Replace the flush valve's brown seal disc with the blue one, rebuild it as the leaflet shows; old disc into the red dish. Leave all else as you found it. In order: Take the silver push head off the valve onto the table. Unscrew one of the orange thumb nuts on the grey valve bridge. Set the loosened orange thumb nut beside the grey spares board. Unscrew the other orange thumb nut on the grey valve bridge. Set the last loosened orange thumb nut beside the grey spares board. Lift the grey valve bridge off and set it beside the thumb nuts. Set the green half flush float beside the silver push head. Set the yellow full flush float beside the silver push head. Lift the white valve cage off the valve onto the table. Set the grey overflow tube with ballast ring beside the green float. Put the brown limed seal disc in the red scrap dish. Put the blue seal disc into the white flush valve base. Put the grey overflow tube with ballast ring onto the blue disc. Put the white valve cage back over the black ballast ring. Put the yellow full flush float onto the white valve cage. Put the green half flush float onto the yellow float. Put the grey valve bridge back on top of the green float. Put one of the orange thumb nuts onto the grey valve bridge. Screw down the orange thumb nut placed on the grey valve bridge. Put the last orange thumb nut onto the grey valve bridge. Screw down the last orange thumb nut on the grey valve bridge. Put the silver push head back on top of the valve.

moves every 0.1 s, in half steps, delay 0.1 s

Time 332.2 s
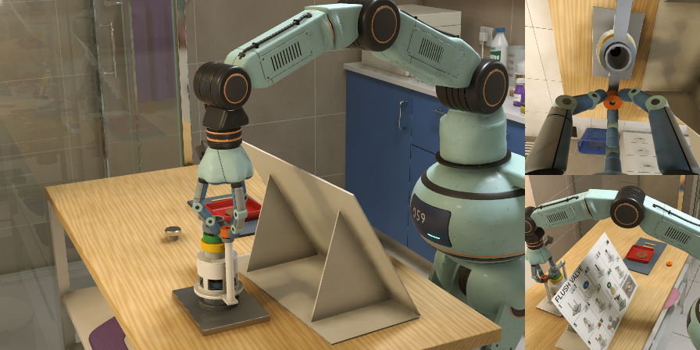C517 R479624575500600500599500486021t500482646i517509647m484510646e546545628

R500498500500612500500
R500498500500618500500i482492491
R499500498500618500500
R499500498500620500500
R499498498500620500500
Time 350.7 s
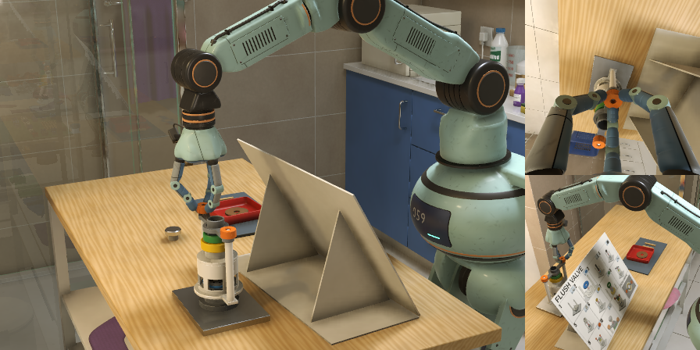C517 R467622604500600500600500501021t500482646i517509646m485509646e541538643

R500506500500612500500
R500506500500616500500
R500506500500618500500
R500506500500616500500
R500506500499616498500i483493492m515491492
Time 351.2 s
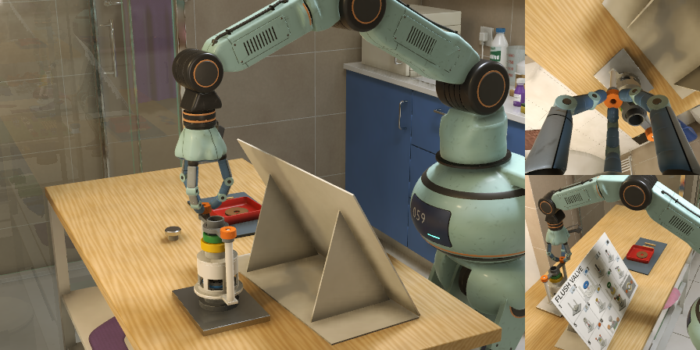C517 R467623604499600500549500413021t500482646i517509646m485509646e541537643

R500506500499616498500
R502506499499618498500
R502506499502618499500
R502506499502616499500
R502506499500616500500
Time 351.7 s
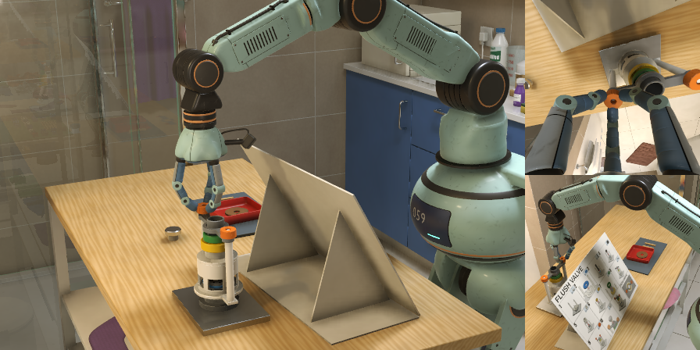C517 R467623604499600500446500416021t500482646i517509646m485509646e541537643

R502506499500618500500
R502506499499616498500
R502506499500618500500
R500506500500616500500
R499506498500616500500
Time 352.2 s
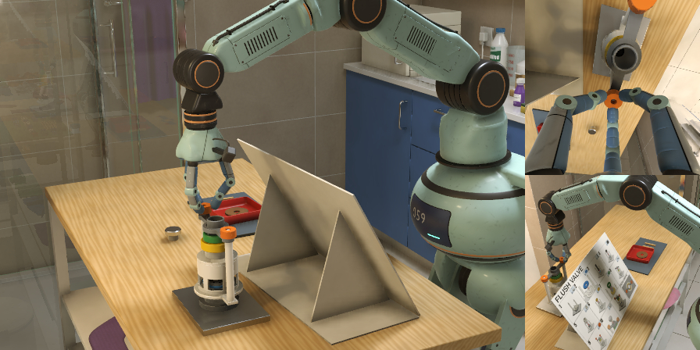C517 R468623604500600500400500509021t500482646i517510646m485509646e541537643

R499506498500618500500
R499506498500616500500
R500506500500618500500
R500506500500620500500
R499506498500616500500
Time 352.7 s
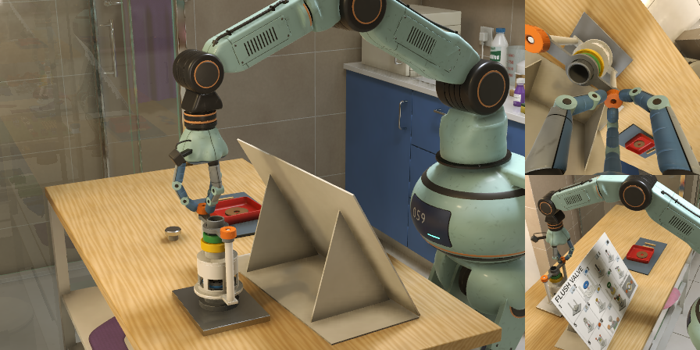C517 R468623604500600500463500593021t500482646i517510646m485509646e541537643

R499506498500618500500
R500504500500618500500
R500504500500618500500
R500506500500608500500
R500506500499570498500
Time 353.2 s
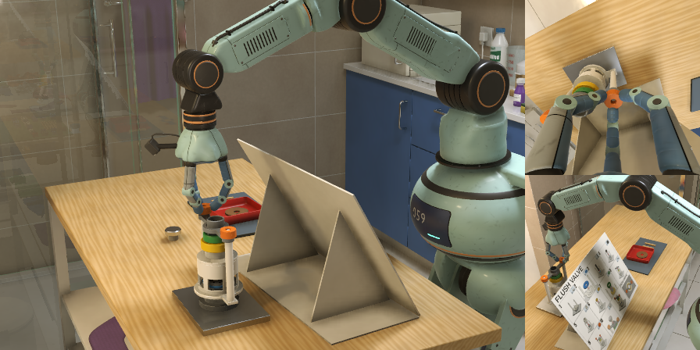C517 R467623603500600500563500577021t500482646i517510646m485509646e541537643

hold
R500504500502506499500
hold
R502504499500500500500
hold
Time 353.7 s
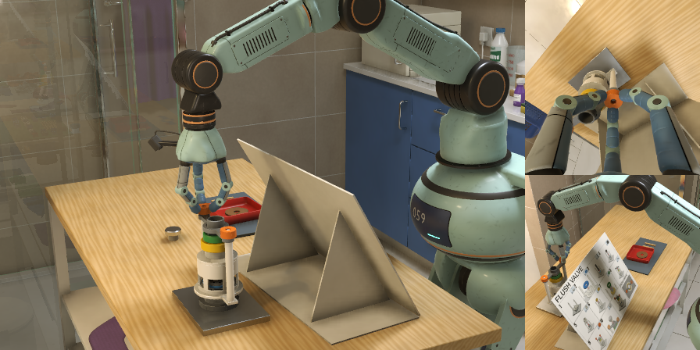C517 R467623603500600500572500570021t500482646i517510646m485509646e541538643

hold
R500500500
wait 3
R500504500500498500500t501510495i485494493m513492493
R502506499t500504498i493497497m506497497
R502504499500498500500t500499500i501500500m499500500
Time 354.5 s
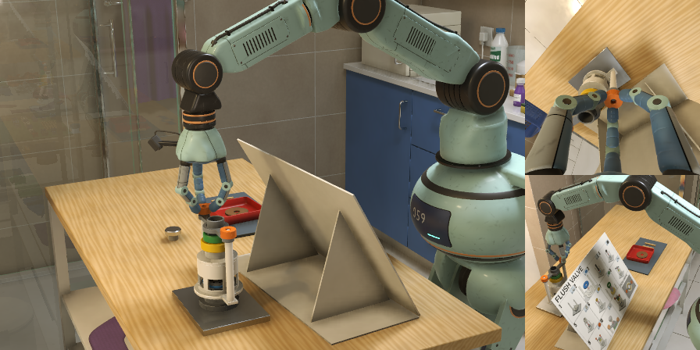C517 R467623603500600500571500571021t500482646i517510646m484509646e541538643

R502504499500488500500t500497500i502501500m498502500
R500504500500448500500t500496500i503502500m497502500
R500504500500406500500
R500502500500386500500
R500500500500380500500m498501500
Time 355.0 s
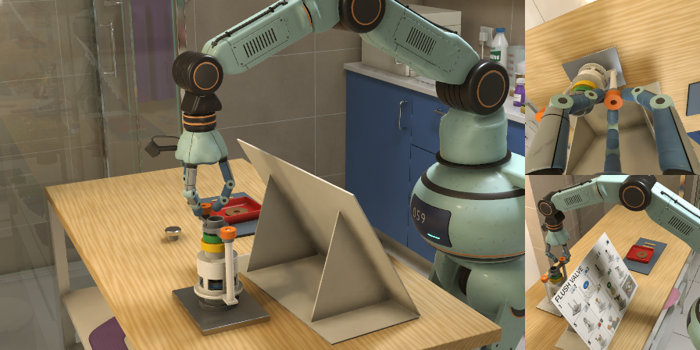C517 R467624603500600500519500598030t500477646i521512646m481511646e541538643

R500500500500382500500t500499500
R500500500500382500500
R498500501500380500500m499500500
R499500503500382500500
R501500502500382500500
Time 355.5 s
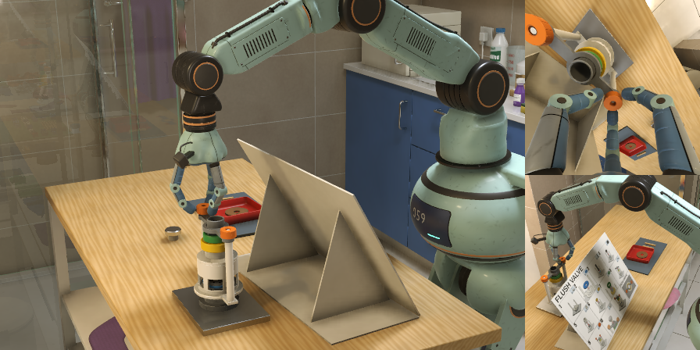C517 R467624604500600500420500560032t500476646i521512646m479512646e541538643

R500500500500382500500
R500500500500382500500
R500502500500380500500
R500500500500380500500
R501500502500382500500
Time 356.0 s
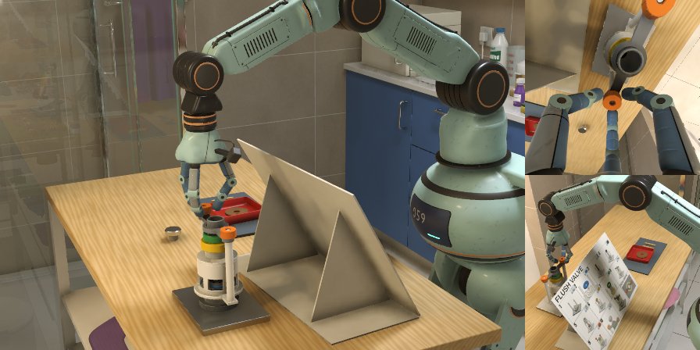C517 R467624604499600500411500454032t500476646i521512646m479512646e541537643

R501500502500380500500
R500502500500382500500
R500502500500382500500
R500500500500382500500
R500500500500382500500
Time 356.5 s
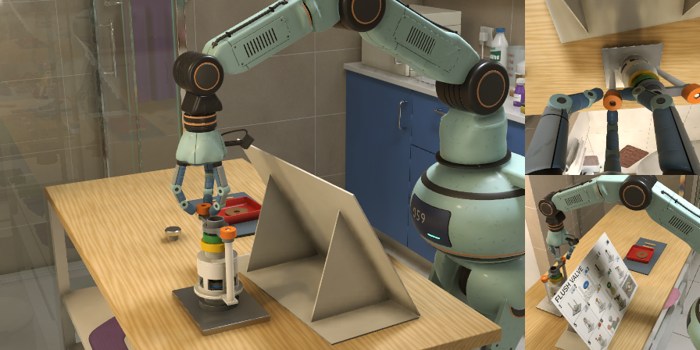C517 R467624604500600499503499400032t500476646i521512646m479512646e541537643

R500500500500382500500
R500500500500382500500
R500500500500390500500
R500500500500430500500
hold
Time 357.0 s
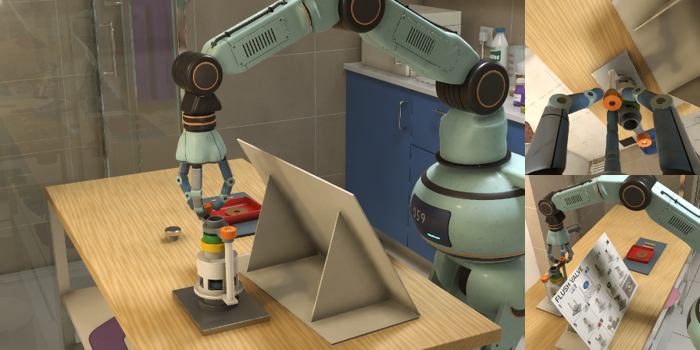C517 R467624604500600500582499442032t500476646i521512646m479512646e541538643

R500500500
hold
Rt500504500i497498500m504498500
hold
R500500500500502500500i496498500
Rt500504500i496498500m499500500
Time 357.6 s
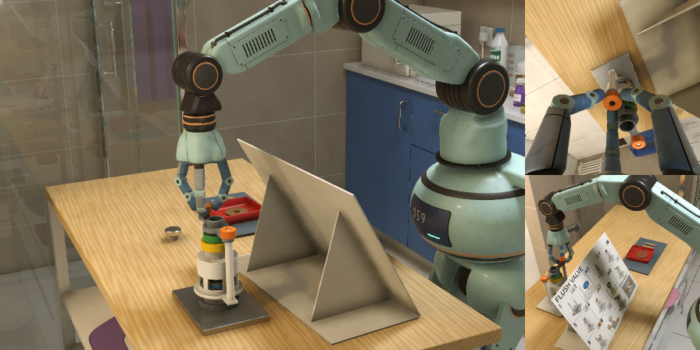C517 R467624604500600500584500445026t500479646i518510646m482511647e541538643

R500500500500504500500t500499500m499500500
Rt500501500i498499499m503498499
R500500500500512500500t500505498i493496497m509495497
R500500500500552500500
R500500500500594500500t500506497i491496496m509495496
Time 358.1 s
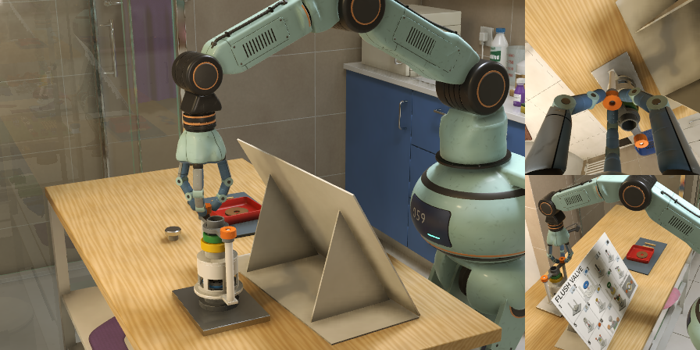C517 R467624604500600499573500431023t500480646i517509646m483510646e541538643

R501500502500614500500t500507497i490495495m510494495
R501500502500618500500t500508496i488494494m511493494
R500500500502618499500t500509496i486493493m513492493
R500500500502618499500t500510495i485493492m514491492
R500500500500618500500t500511495i484492491
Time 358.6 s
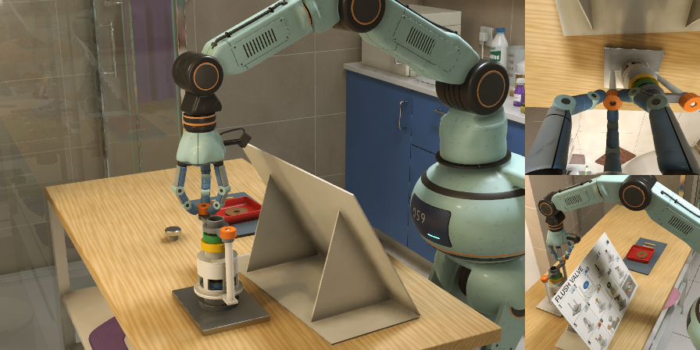C517 R467624604500600500483500401022t500481646i516509646m484510646e541538643

R501500502500620500500m514491492
R501500502500620500500
R500500500500620500500
R500500500500618500500
R500500500500618500500
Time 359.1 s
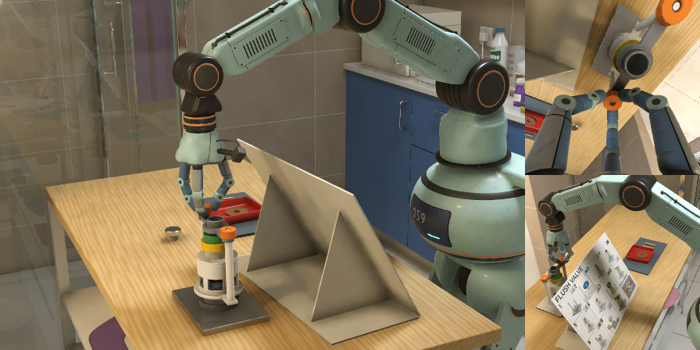C517 R467624604500600500401500483021t500481646i516509646m484510646e541538643

R500498500500620500500
R501498502500620500500
R501500502500620500500
R500500500500620500500
R500498500500620500500
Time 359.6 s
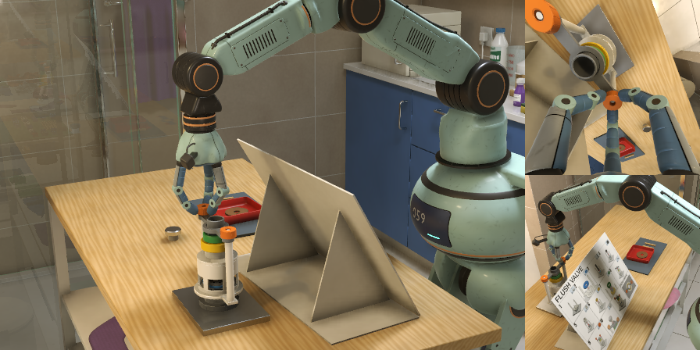C517 R467624604500600500442500581021t500481646i516508646m484509646e541538643

R501498502500620500500
R501500502500620500500
R500500500500618500500
R500498500502618499500
R501498502502610499500
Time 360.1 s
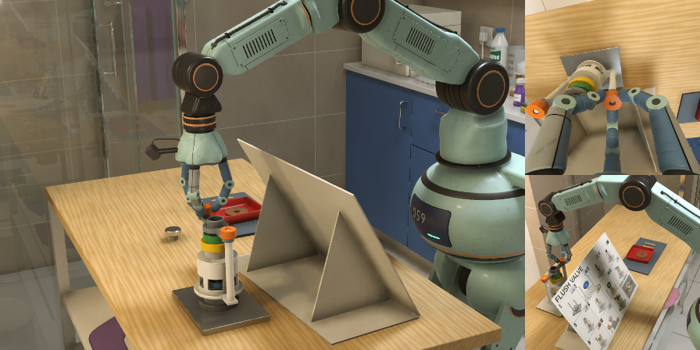C517 R467624604500600500548500588021t500481646i516508646m484509646e541538643

R501498502500568500500
R501498502500526500500
hold
Ri484494492
R500498500500498500500t500509497i488495495m511494495
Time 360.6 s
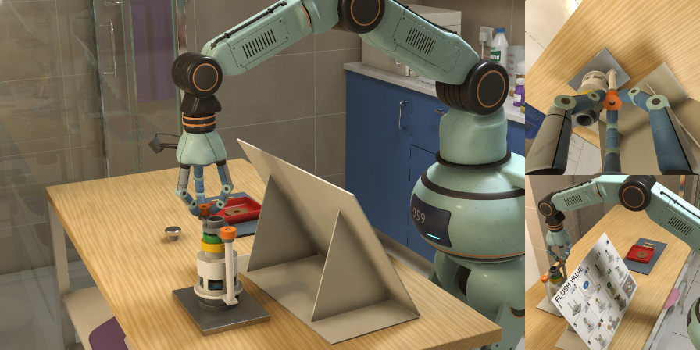C517 R467624604500600500573500569021t500481646i516508646m483509646e541538643

Rt500503499i496498499m504498499
R501498502500496500500t500499500i501500500m499500500
R501500502500496500500t500497500i503501500m498501500
R500500500500488500500m498501499
R500500500500448500500
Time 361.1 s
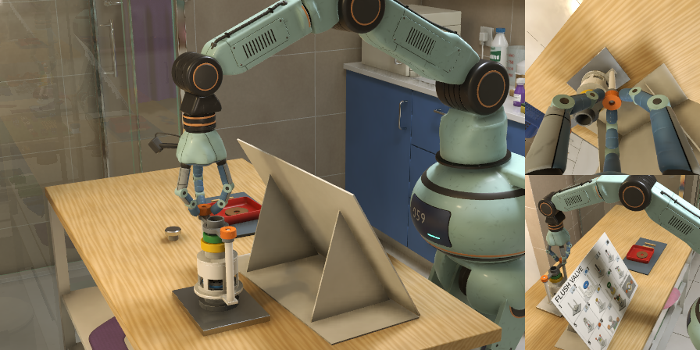C517 R467624604500600500569500572027t500478646i519510646m481510646e541538643

R500500500500406500500
R500500500500386500500i501501500m499501500
R500500500500382500500t500499500i501502500m499501501
R500500500500382500500m499501501
R500500500500380500500t500499500i501501500
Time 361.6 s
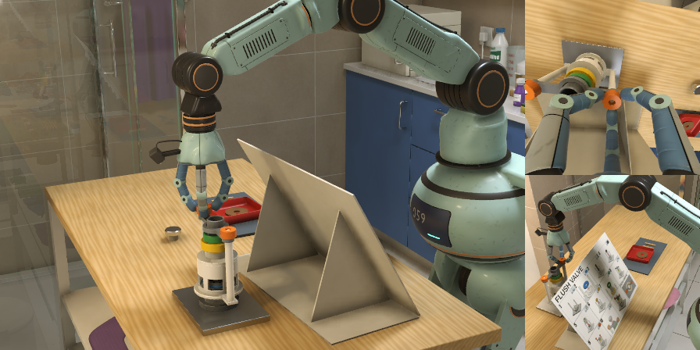C517 R467624604500600501476499597030t500477646i520511646m479511646e541538643

R500500500500380500500t500499500m500501500
R500500500499380498500m500501500
R500500500499380498500
R500500500500380500500
R500498500498382501500i501501500
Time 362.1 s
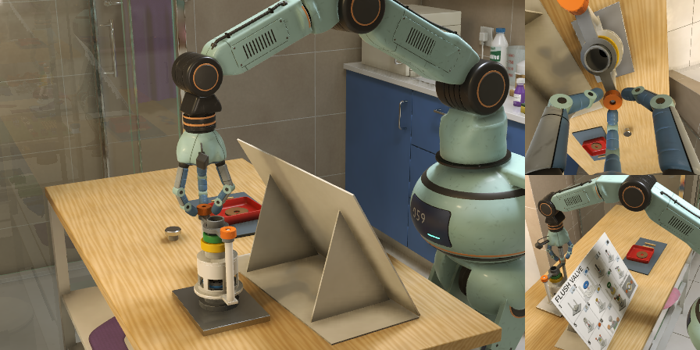C517 R467624604500600501402500520032t500476646i521512646m479512646e541538643

R500500500500382500500
R500500500500382500500
R500500500500382500500
R500500500500380500500
R500500500500380500500
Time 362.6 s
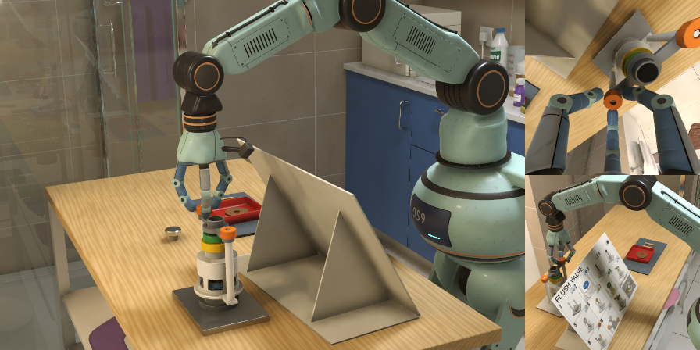C517 R467624604499600500430500428033t500476646i521513646m479512646e541537643

R500500500500382500500
R500500500500382500500
R500500500500382500500
R500500500500382500500
R500500500500382500500
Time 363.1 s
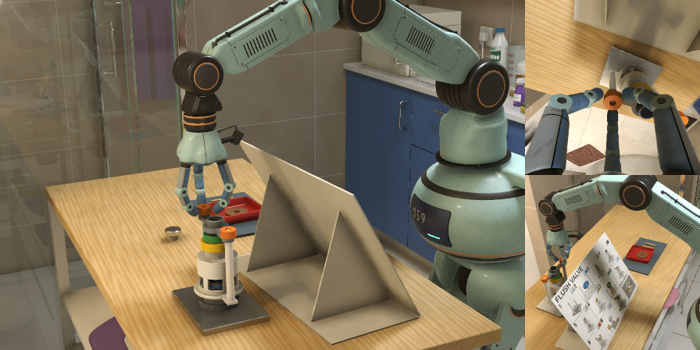C517 R467624604500600500534500406033t500476646i521513646m479512646e541537643

R500500500500382500500
R500500500500380500500
R500500500500388500500
R500500500500430500500
hold
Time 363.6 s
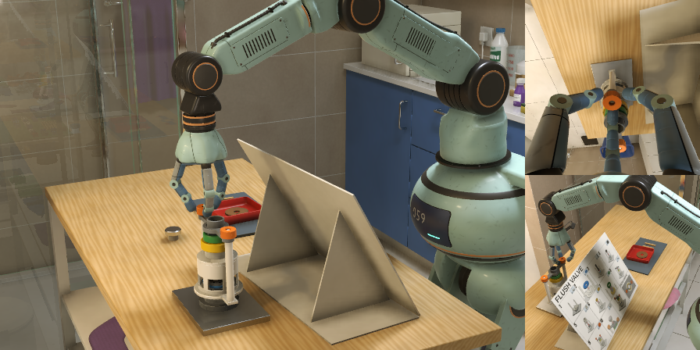C517 R467624604500600500598500483033t500476646i521513646m479512646e541538643

hold
hold
Rt500504500i496498500m504497500
R500500500500502500500
R500500500500504500500t500504500i496498500m504497500
Rt500499500i496498500m501500500
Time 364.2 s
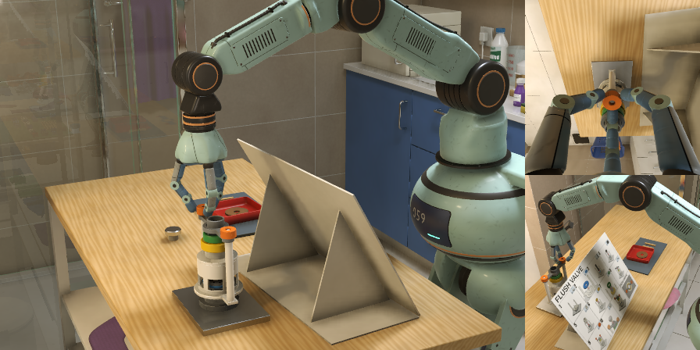C517 R467624604500600500599500485026t500479646i518511646m482510647e541538643

R500500500500504500500i496498500
R500500500500512500500i496497500m500500499
R500500500500552500500t500503499i497498498m505497498
R500500500500594500500t500508498i492495496m510494496
R499500498500614500500t500511496i487494493m514491493
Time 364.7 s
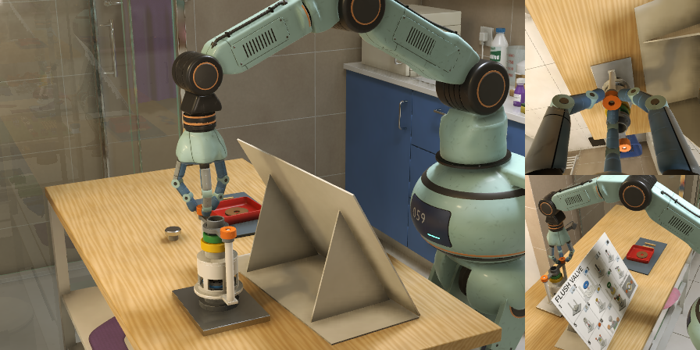C517 R467624604500600500586500449023t500480646i517508646m483511646e541538643

R499500498500618500500t500510496i485494492m515490492
R500500500500620500500t500511495i483493491m516489491
R498500501500620500500i483494491m515489491
R498500501500618500500t500510495
R498498501502618499500
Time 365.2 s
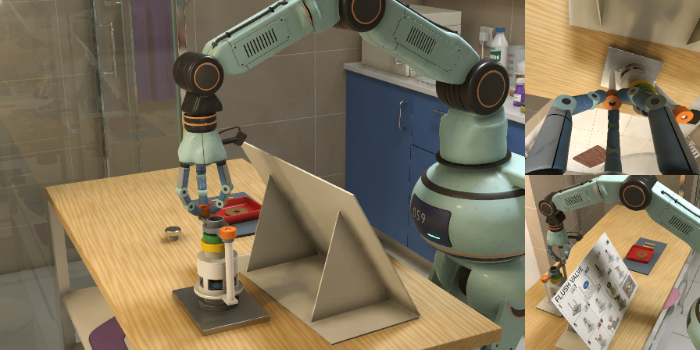C517 R467624604500600500503500400021t500482646i516507646m485511646e541537643

R498498501502618499500
R498500501500620500500
R499498503500620500500
R499498503500620500500
R499498503500620500500
